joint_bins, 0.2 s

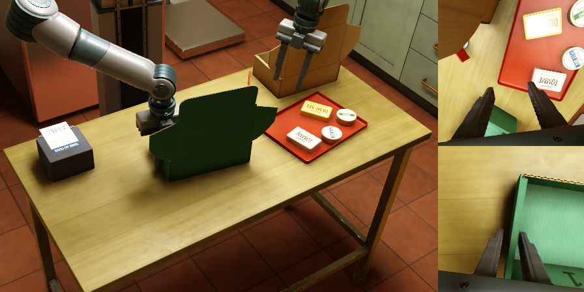R joints 87 25 -115 91 -94 64 -112, 624 -131 35, 0 0 -100, 1 100 0, 28. L joints 86 55 -93 111 90 -77 7, 566 275 169, 2 -16 -99, 74 66 -9, 59. Torso joints 766. Base. Camera 1762 -540 1148, -67 34 -66, 41 91 6

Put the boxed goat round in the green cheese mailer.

138 132 132 136 135 136 128 55 125 132 127 121 125 128 146 123 128 128 128 128
